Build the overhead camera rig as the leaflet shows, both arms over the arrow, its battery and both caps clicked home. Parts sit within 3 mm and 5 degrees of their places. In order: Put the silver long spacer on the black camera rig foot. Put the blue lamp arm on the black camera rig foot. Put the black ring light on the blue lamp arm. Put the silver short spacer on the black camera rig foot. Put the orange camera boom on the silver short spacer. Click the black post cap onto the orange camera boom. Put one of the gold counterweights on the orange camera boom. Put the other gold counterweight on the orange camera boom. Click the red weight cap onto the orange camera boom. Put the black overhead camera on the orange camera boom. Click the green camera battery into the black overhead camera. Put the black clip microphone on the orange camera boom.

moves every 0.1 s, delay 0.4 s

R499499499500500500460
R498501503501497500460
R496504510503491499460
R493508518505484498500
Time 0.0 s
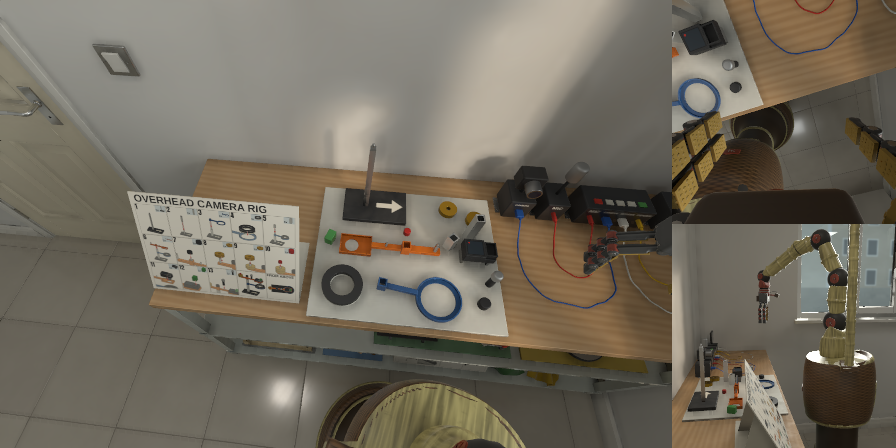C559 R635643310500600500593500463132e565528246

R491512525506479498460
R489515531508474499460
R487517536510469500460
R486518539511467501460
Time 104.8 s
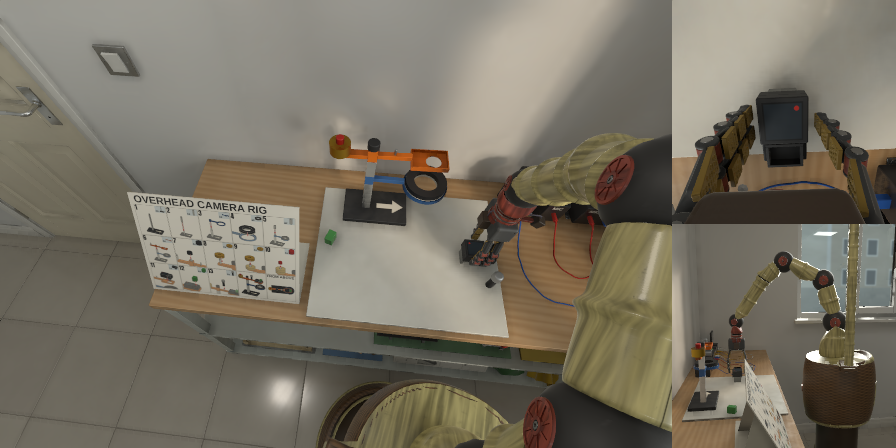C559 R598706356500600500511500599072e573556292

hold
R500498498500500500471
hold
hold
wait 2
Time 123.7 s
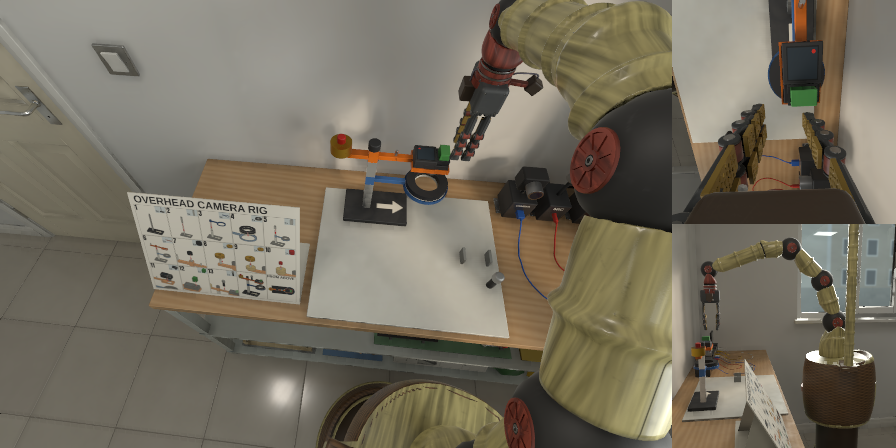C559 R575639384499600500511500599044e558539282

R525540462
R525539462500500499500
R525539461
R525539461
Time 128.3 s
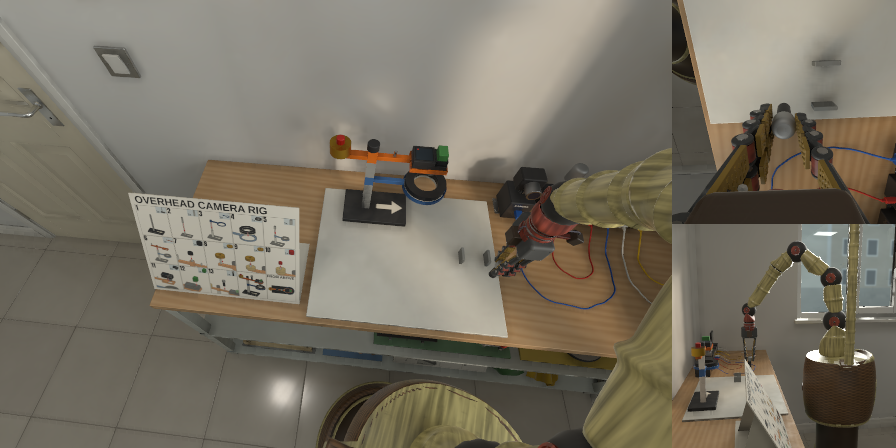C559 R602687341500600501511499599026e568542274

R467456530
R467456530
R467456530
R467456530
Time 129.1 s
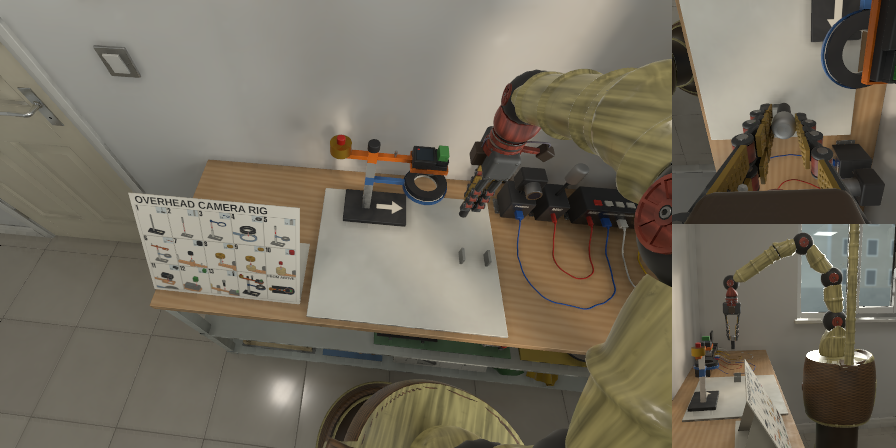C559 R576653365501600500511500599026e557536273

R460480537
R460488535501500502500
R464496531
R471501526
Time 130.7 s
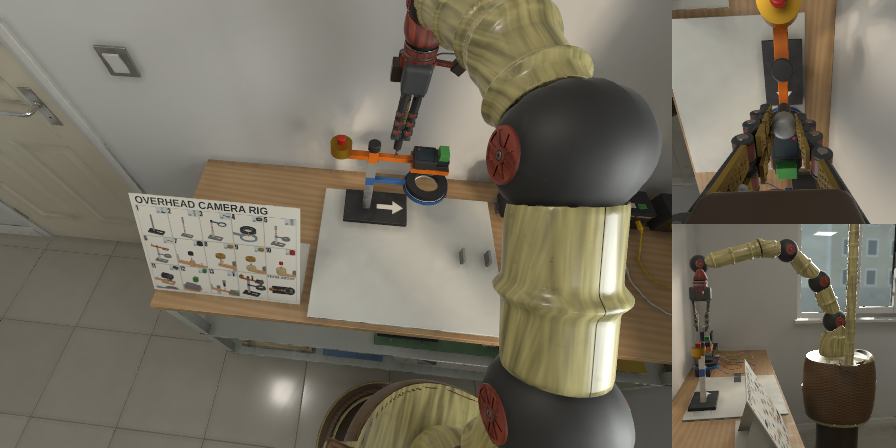C559 R538636401499600500511500599026e545546296

R500504498
R500505498
R501505499
R501506499
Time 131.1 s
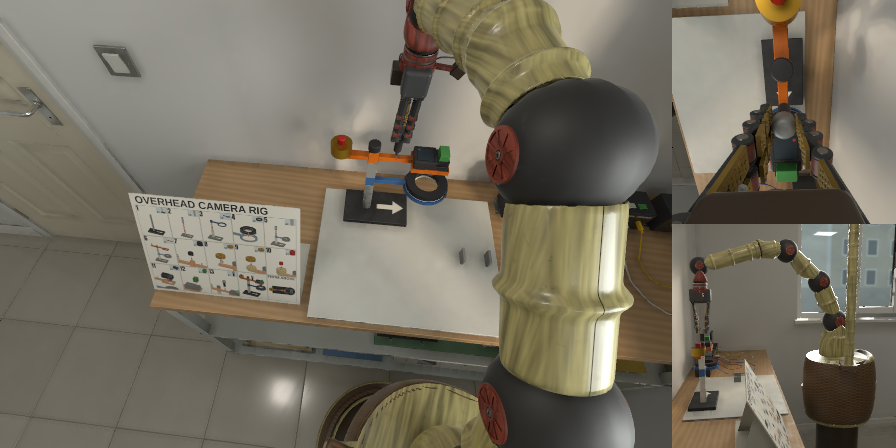C559 R538638400499600500511500599026e545547296

R501505499
R500505498
R500503498500500500500
hold
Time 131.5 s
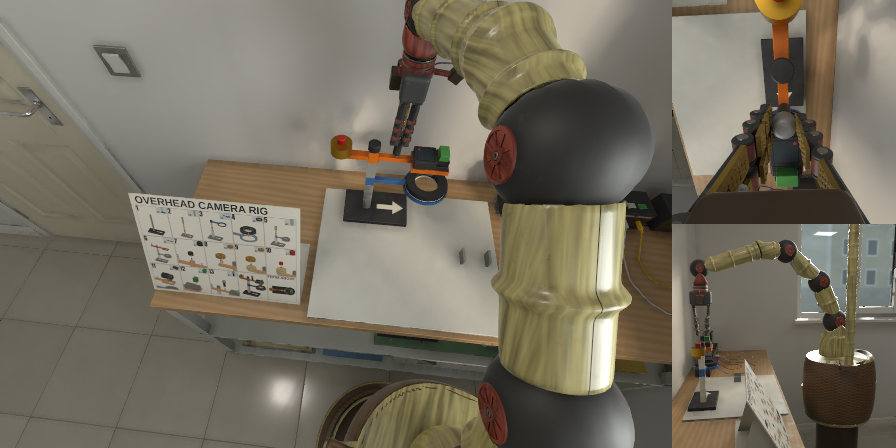C559 R538641401499600500511500599026e545548297

hold
R501500499500500500528
hold
hold
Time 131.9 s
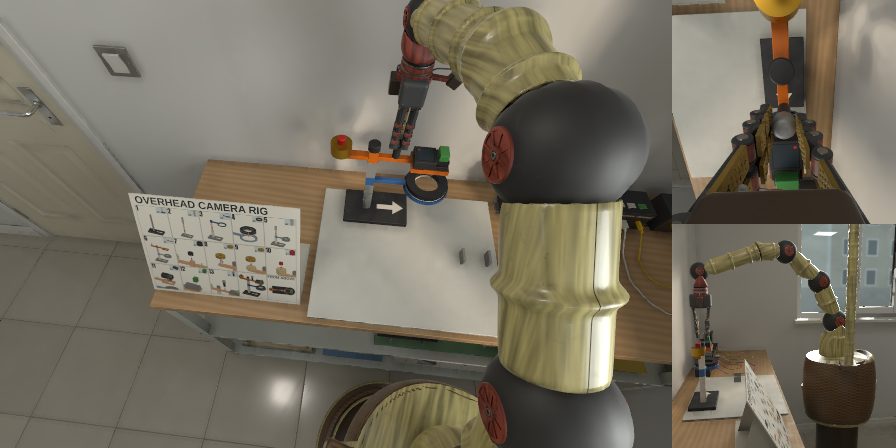C559 R538644401499600500511500599026e545548297

R501500498
hold
hold
hold
hold
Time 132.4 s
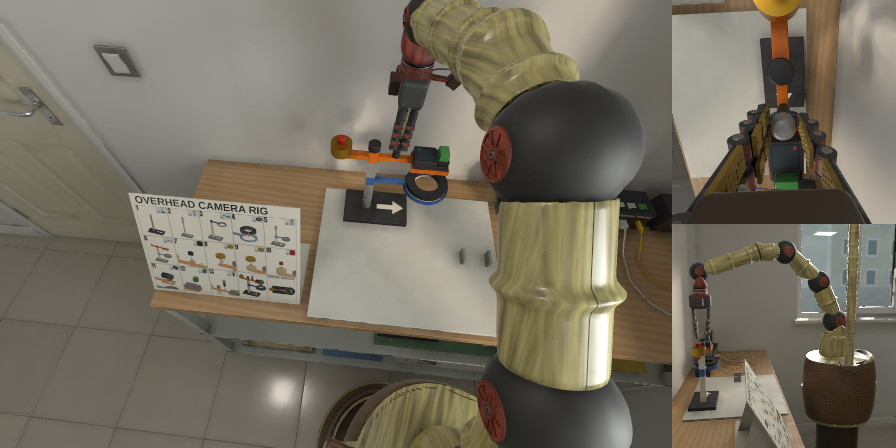C559 R538644401499600500511500599040e545548298

R500493499
R500483499
R501471495
R502462489
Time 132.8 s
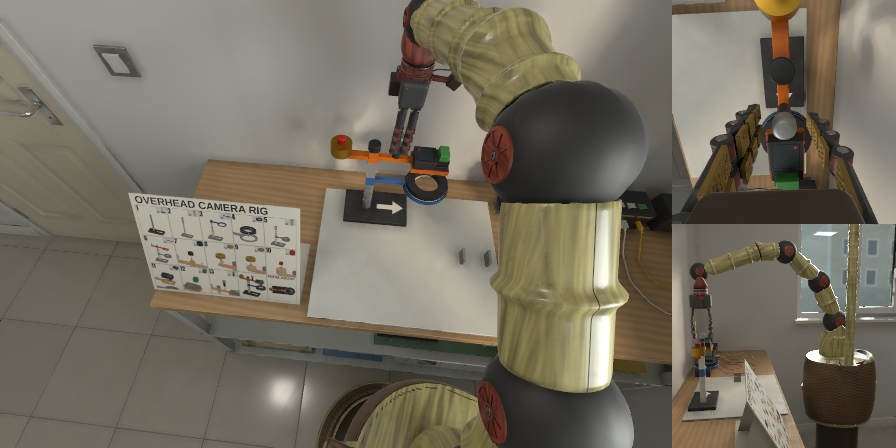C559 R538644401499600500511500599054e545548297

R502463477
R503473461
R503483454
R503487456
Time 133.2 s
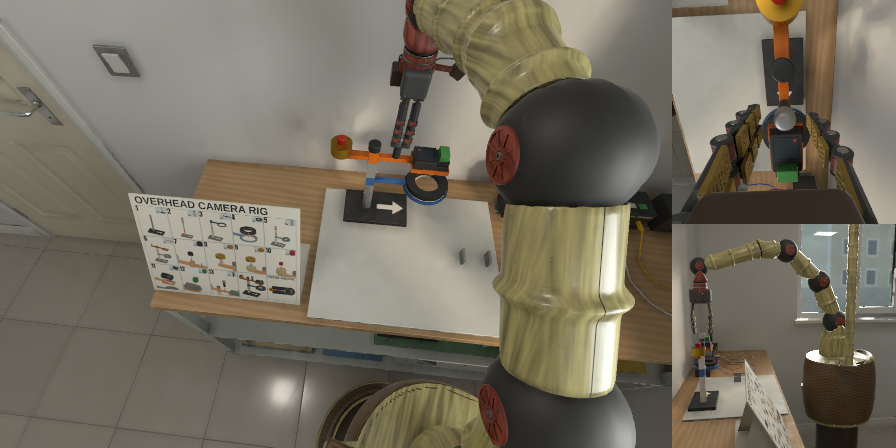C559 R538636399499600500511500599054e545547295

R503490464
R502493472
R502495480
R501496488
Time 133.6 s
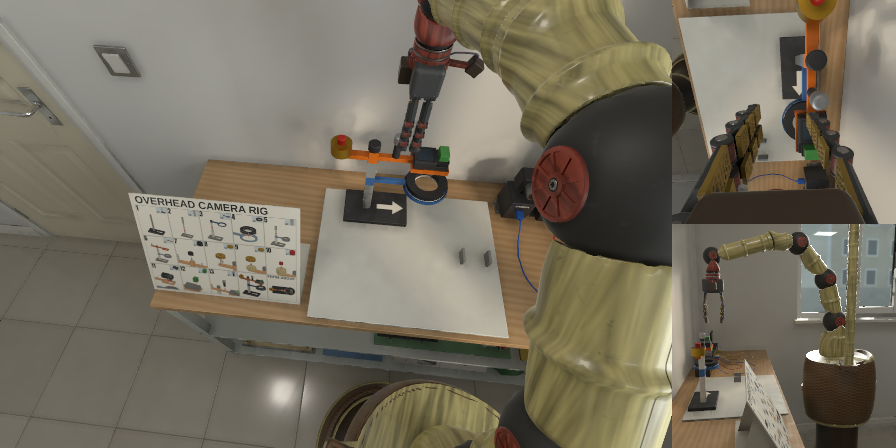C559 R539625383499600501511499599054e546535278

R501497494
hold
R501498498
hold
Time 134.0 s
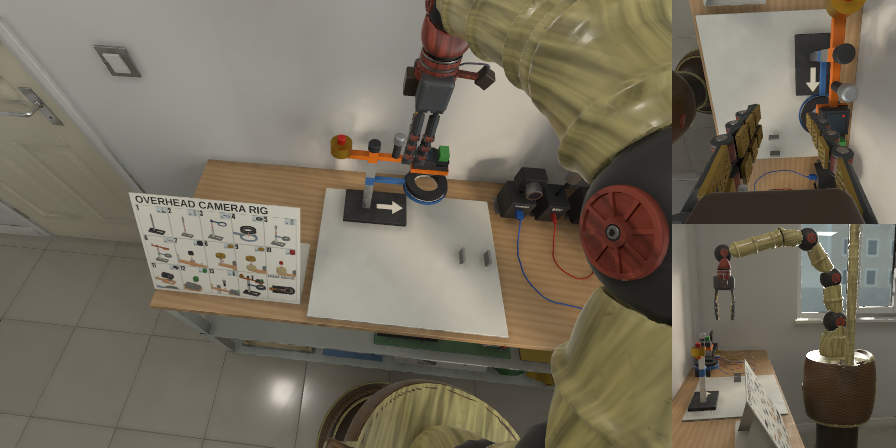C559 R540623374499600501511499599054e546532270

hold
hold
hold
hold
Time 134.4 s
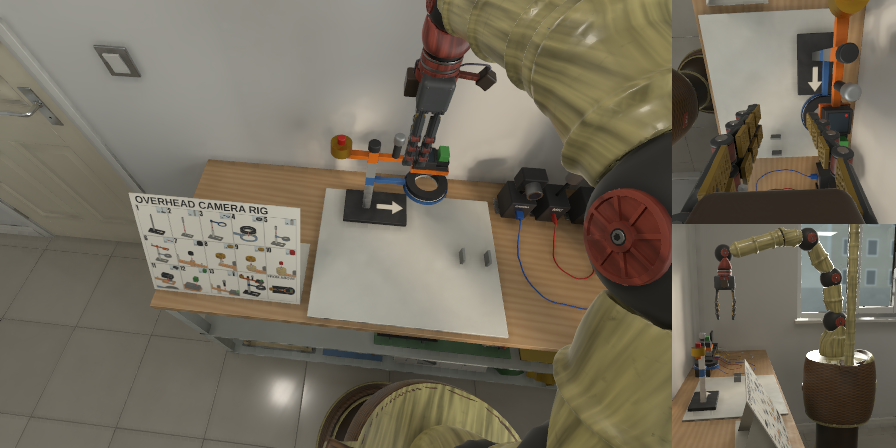C559 R540623374499600500511500599054e546532270

hold
hold
hold
hold
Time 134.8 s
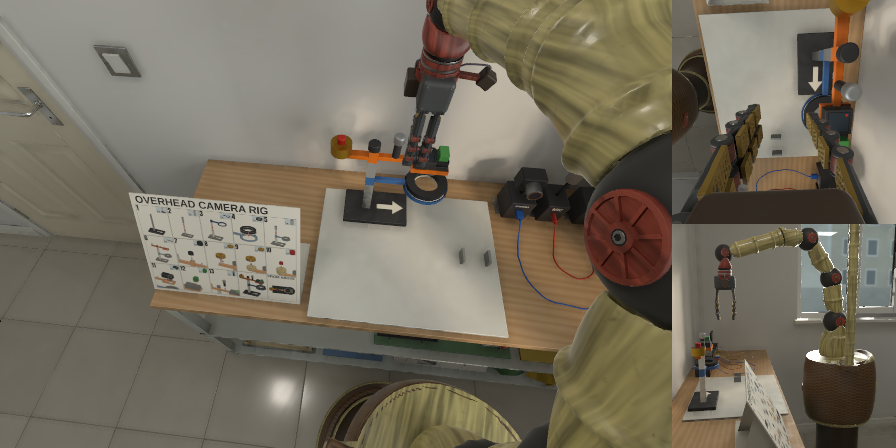C559 R540623374499600500511500599054e546532270

hold
hold
hold
hold
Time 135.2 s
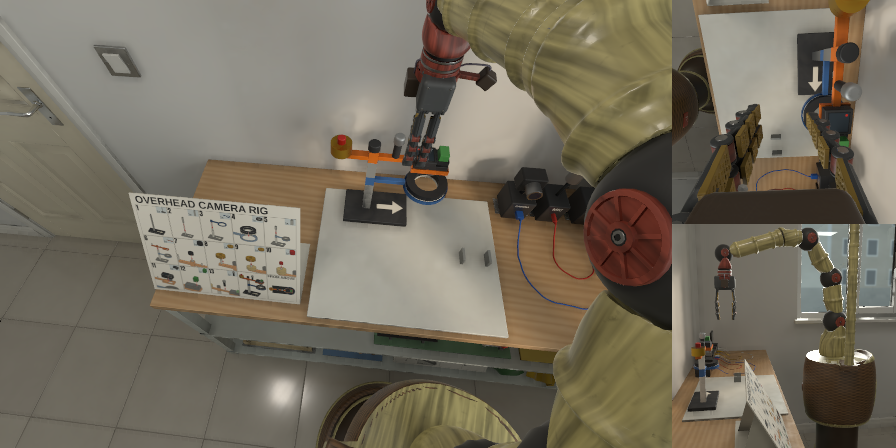C559 R540623374499600500511500599054e546532270

done
